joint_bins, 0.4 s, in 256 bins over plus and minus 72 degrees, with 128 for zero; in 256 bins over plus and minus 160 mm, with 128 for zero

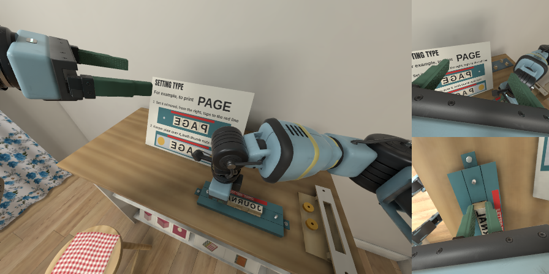R joints 113 22 -86 114 -97 94 21, 416 -43 862, 2 -1 -100, 94 -34 3, 19. L joints 95 42 -18 132 -103 79 18, 468 141 1196, 63 -71 -31, -77 -63 -11, 110. Torso joints 364. Base. Camera 213 2 1273, 75 2 -66, 2 -100 0

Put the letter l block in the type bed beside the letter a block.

127 128 127 128 127 127 128 35 128 128 128 128 128 128 128 255 128 128 128 128
